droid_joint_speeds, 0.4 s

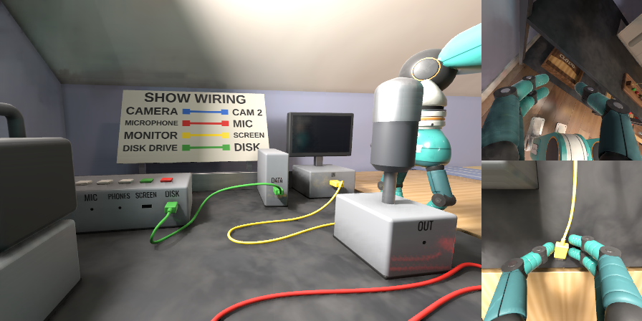R joints 127 110 -113 116 96 -69 37, 417 -438 797, 1 0 -100, 99 -16 1, 20, tips 0 -19 145, 12 18 147, -12 18 147. L joints -24 27 -16 127 -6 -25 147, 237 236 547, 68 -18 -72, 23 -87 44, 40, tips 0 29 145, 12 -28 146, -12 -28 146. Torso joints 353. Base. Camera 178 -32 936, 93 -35 -12, -35 -94 0

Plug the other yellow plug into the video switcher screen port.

[-0.03, 0.16, -0.01, -0.10, 0.31, 0.19, -0.12, 0.77, 0.000, -0.012, 0.000, 0.000, 0.006, 0.001, 0.000, 0.013, -0.002, 0.00, 0.00, 0.00, 0.00, 0.00, 0.00, 0.00, 0.68, 0.000, 0.000, 0.000, 0.000, 0.000, 0.000, 0.000, 0.000, 0.000, 0.000, 0.000, 0.000, 0.000]
